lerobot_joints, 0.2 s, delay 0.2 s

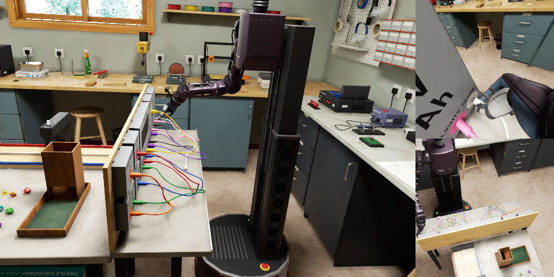R joints -1 25 -11 92 3 -55 117, 475 -267 79, 57 43 -70, 20 -90 -39, 1, tips 15 30 104, 13 49 106, 6 38 53, -9 36 47, -19 35 43. Torso joints 830. Base. Camera 353 1319 611, -9 -92 -38, -100 7 6
{"j1.pos": -1.4, "j2.pos": 25.4, "j3.pos": -10.8, "j4.pos": 92.2, "j5.pos": 3.0, "j6.pos": -54.6, "j7.pos": 116.6, "grip.pos": 1, "thumb_x.pos": 15.2, "thumb_y.pos": 29.7, "thumb_z.pos": 104.5, "index_x.pos": 13.2, "index_y.pos": 48.8, "index_z.pos": 105.8, "middle_x.pos": 5.8, "middle_y.pos": 37.6, "middle_z.pos": 52.9, "ring_x.pos": -8.7, "ring_y.pos": 36.1, "ring_z.pos": 47.1, "little_x.pos": -18.6, "little_y.pos": 34.8, "little_z.pos": 43.1, "t1.pos": 830.0, "forward.pos": 0.0, "left.pos": 0.0, "turn_left.pos": 0.0}

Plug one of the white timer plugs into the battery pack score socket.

{"j1.pos": -0.1, "j2.pos": 24.6, "j3.pos": -11.0, "j4.pos": 91.1, "j5.pos": 2.5, "j6.pos": -54.8, "j7.pos": 116.7, "grip.pos": 0, "thumb_x.pos": 19.0, "thumb_y.pos": 49.7, "thumb_z.pos": 96.5, "index_x.pos": 17.6, "index_y.pos": 28.3, "index_z.pos": 97.2, "middle_x.pos": 5.8, "middle_y.pos": 37.6, "middle_z.pos": 53.5, "ring_x.pos": -8.8, "ring_y.pos": 36.3, "ring_z.pos": 46.9, "little_x.pos": -17.9, "little_y.pos": 35.0, "little_z.pos": 43.7, "t1.pos": 830.0, "forward.pos": 0.0, "left.pos": 0.0, "turn_left.pos": 0.0}
